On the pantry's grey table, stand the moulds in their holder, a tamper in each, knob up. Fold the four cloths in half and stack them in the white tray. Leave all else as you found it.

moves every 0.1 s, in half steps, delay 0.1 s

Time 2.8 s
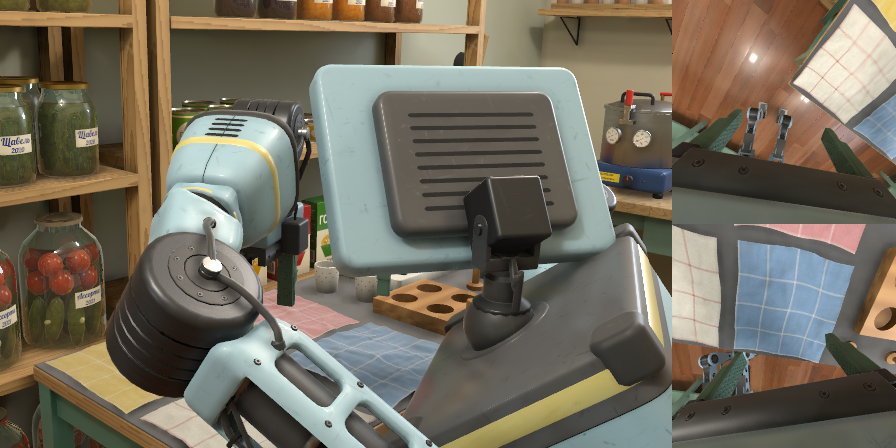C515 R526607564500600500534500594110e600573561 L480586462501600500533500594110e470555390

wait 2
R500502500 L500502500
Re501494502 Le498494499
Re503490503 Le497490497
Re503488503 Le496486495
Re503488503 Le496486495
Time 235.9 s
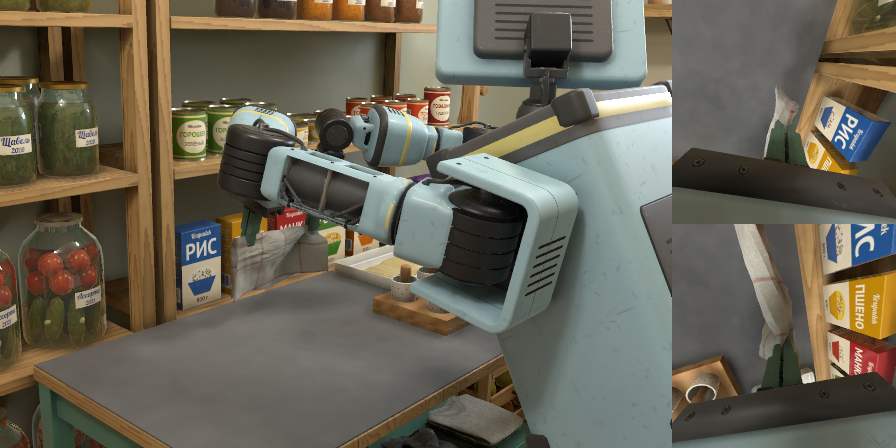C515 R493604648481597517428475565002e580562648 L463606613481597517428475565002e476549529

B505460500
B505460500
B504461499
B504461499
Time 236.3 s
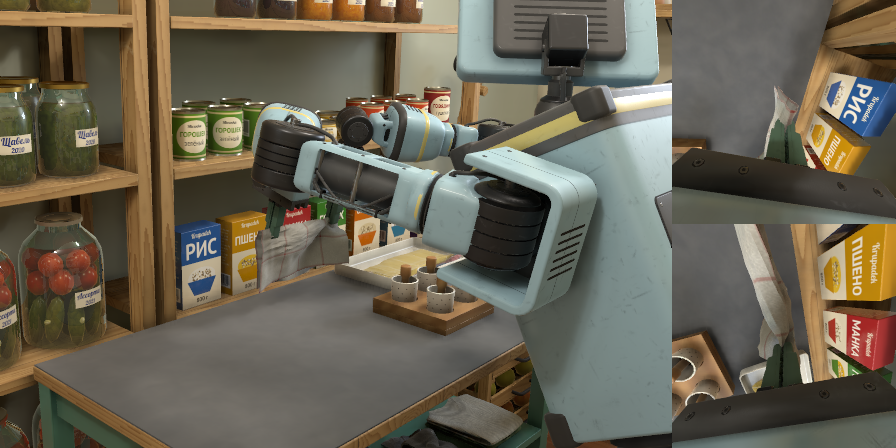C515 R503604663481597517428475565002e591562663 L473606628481597517428475565002e486549543

B504461500
B504460500
B504461500
B504463500
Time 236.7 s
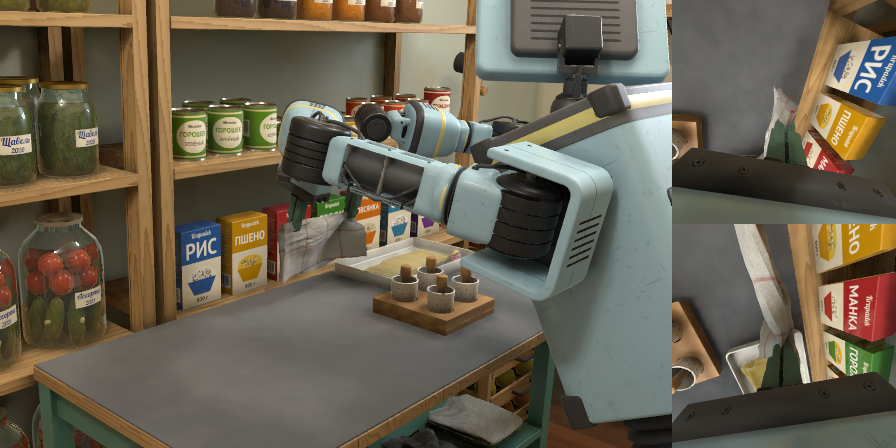C515 R514604678481597517428475565002e601562677 L484606643481597517428475565002e496549558

B504463500
B503464500
B503464500
B504465500
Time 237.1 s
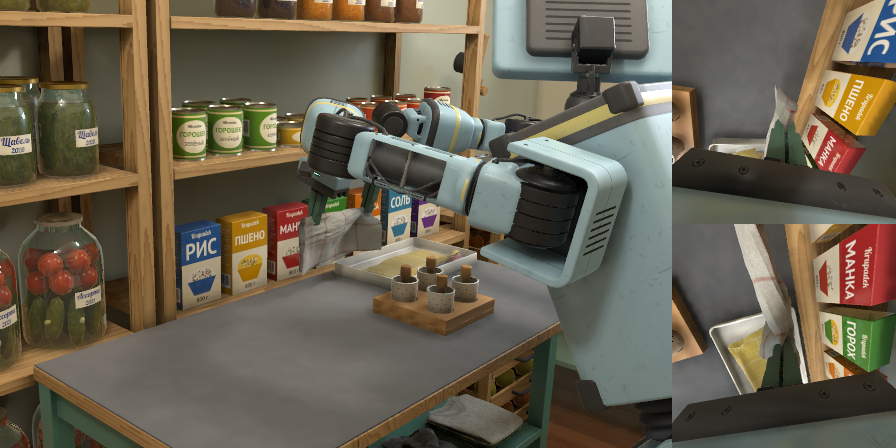C515 R523605691481597517428475565002e611562690 L493606656481597517428475565002e506549571

B504466499
B503468499
B503469500
B503470500
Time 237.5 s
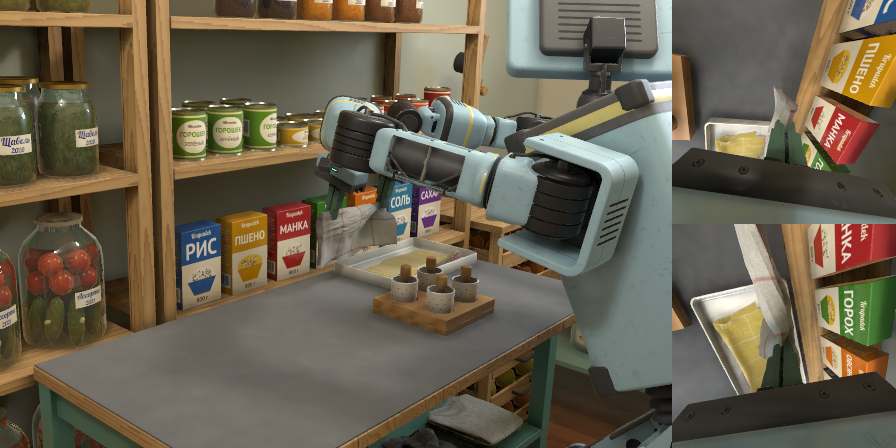C515 R532605703481597517428475565002e619562702 L502606668481597517428475565002e515549583

B503471500
B503472500
B503473500
B503475500
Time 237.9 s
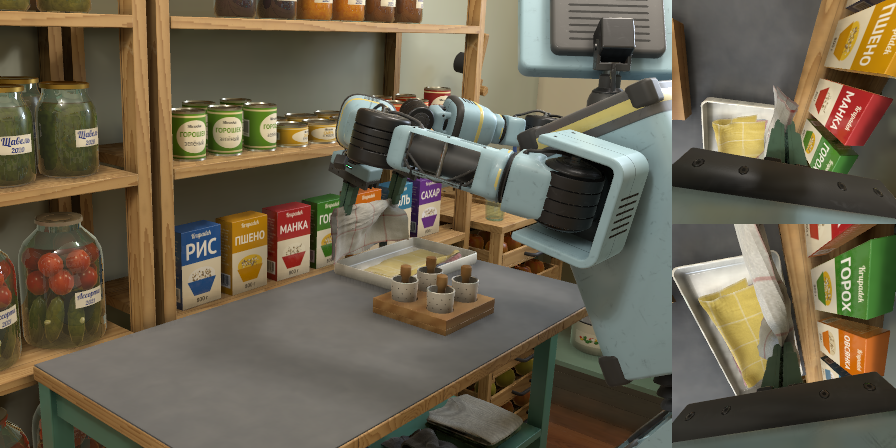C515 R540604714481597517428475565002e627562712 L510606679481597517428475565002e522549593

B502477500
B502478500
B502480500
B502481500
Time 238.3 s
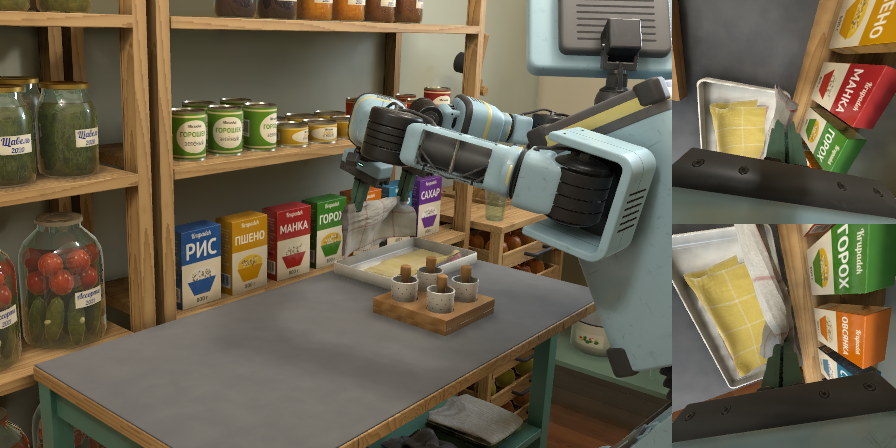C515 R546604722481597517428475565002e632562720 L516606687481597517428475565002e528549601

B502483500
B502485500
B501487500
B501489500
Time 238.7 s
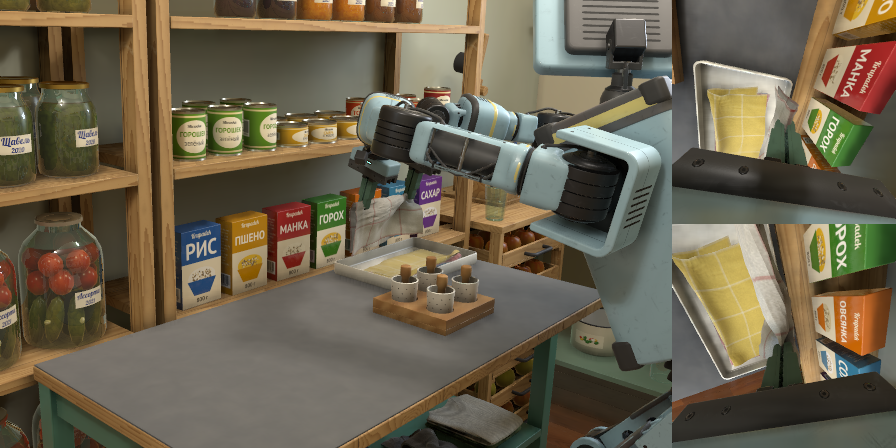C515 R550604727481597517428475565002e636562725 L520606692481597517428475565002e531549606

B501490500
B501492500
B500494500
B500496500
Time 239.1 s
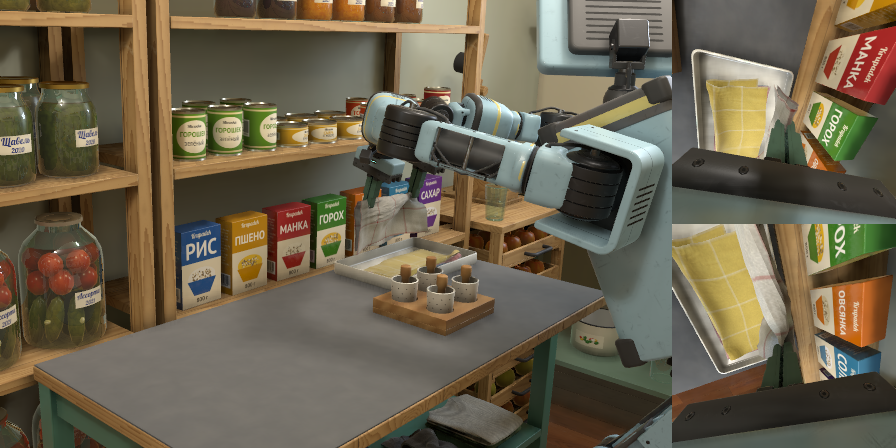C515 R553605731481597517428475565002e639562729 L522606696481597517428475565002e534549610

hold
hold
hold
hold
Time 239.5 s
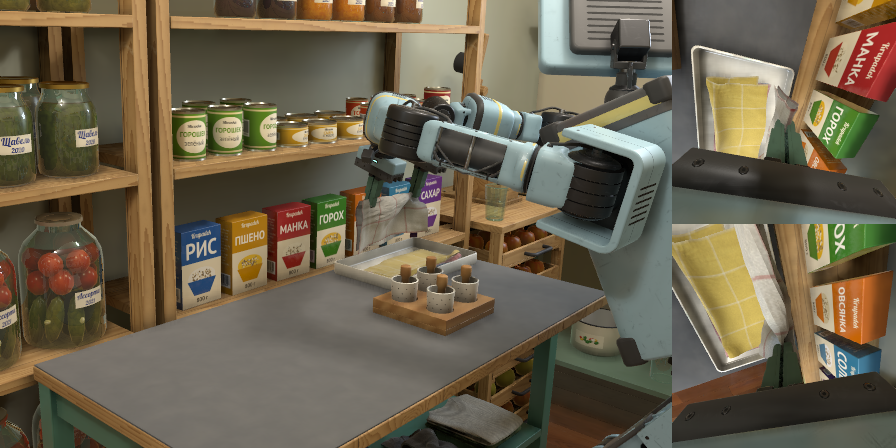C515 R553604731481597517428475565002e639562729 L523606697481597517428475565002e534549610

hold
hold
hold
hold
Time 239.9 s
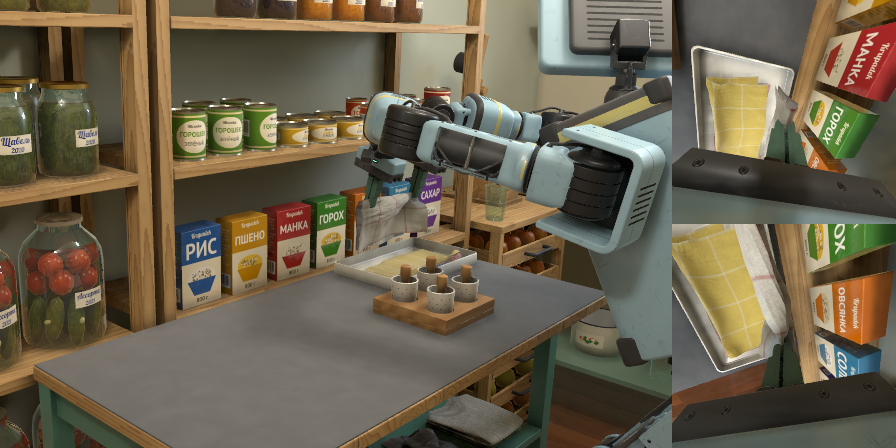C515 R553604731481597517428475565002e639562729 L523606697481597517428475565002e534549610

R500500500 L500500500
hold
hold
hold
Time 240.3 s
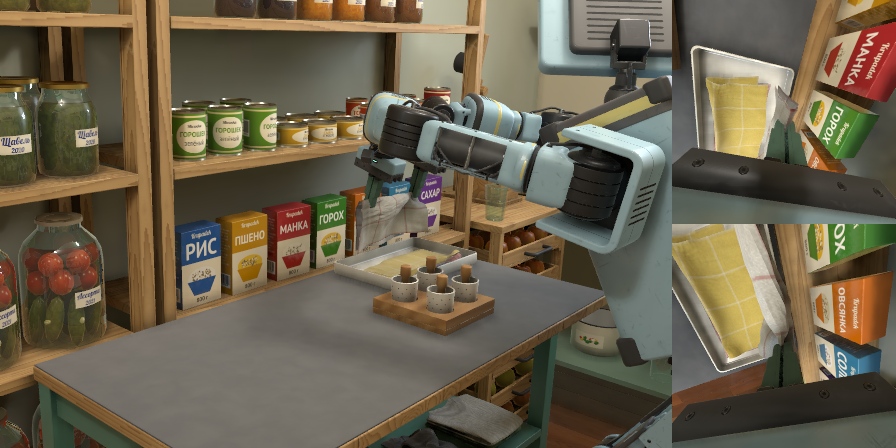C515 R553604731481597517428475565002e639562729 L523606697481597517428475565002e534549610

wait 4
L498500501
R499502502502500501500 L499502502502500501500
R496502507504500505500 L497502505504500505500
R495504510504500507500 L494504508504500507500
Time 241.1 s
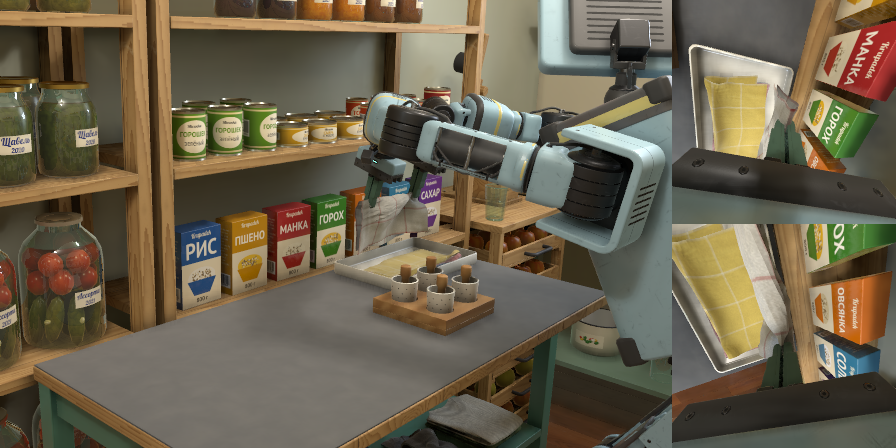C515 R552605732480596518429473565002e639563729 L522606697480596519429473565002e534550610

R493506511507500508500 L493504512507500508500
R493506512509500510500 L493506512509500510500
R492506515509500510500 L491506513509500510500
R491506513509500510500 L490506514509500510500
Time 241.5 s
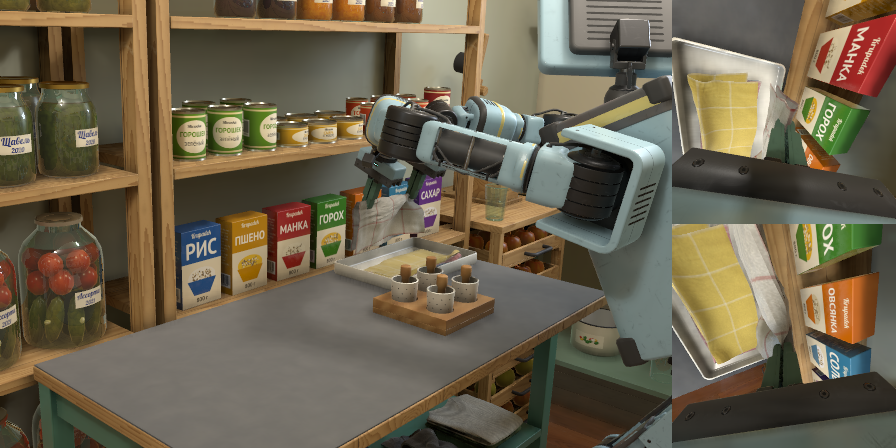C515 R551606735473593524431464563002e641564731 L521608700473593524431464563002e534550610

R491506513509500510500 L490508514509500510500
R490506516510498512500 L490506514509498510500
R490506516510500512500 L491506513510498512500
R492506515509500510500 L492506515510500512500
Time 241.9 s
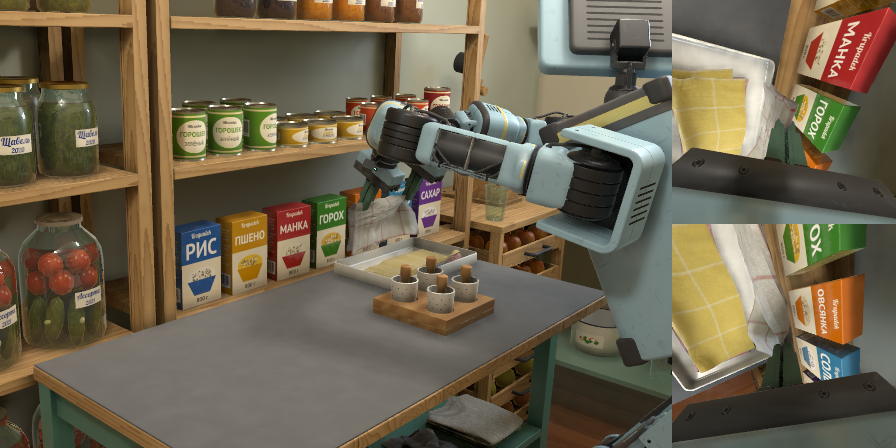C515 R549607738466589531434454560002e643566732 L519609703466589531434454559002e534551610

R491506513509500510500 L491506513509500510500
R491506513509500510500 L491504513509500510500
R493506512509500510500 L493504511509500508500
R495504510507500508500 L497504509506500506500
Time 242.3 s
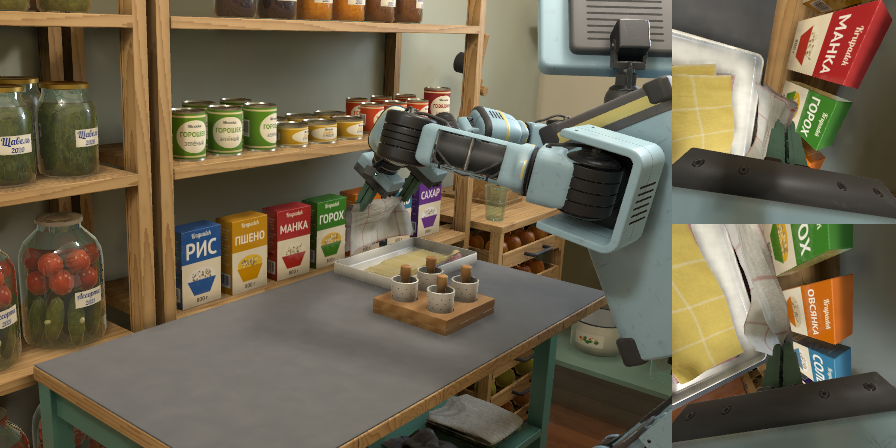C515 R547609741460584537438446556002e645567733 L517610706460584537437446556002e534552610

R496502507504500505500 L495502506504500505500
L497502503503500503500
R499500502502500501500
L500500500
